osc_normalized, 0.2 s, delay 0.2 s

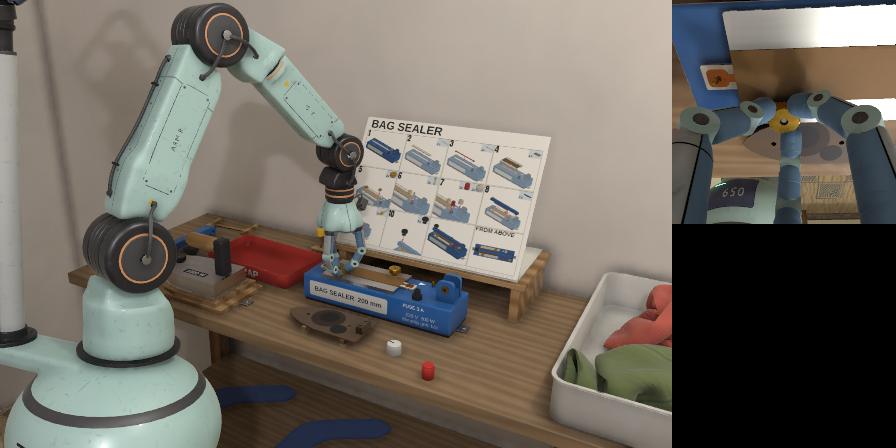R 352 -219 88, -1 0 -100, -67 -74 0, 18, tips 0 -16 146, 15 3 145, -13 15 146. Base. Camera -847 -668 665, 87 33 -35, 35 -94 -1

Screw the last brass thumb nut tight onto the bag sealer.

[0.000, 0.000, 0.000, 0.000, 0.000, 0.000, 0.86, -0.003, -0.062, 0.044, 0.083, -0.016, 0.063, -0.031, 0.080, 0.066, 0.000, 0.000, 0.000]
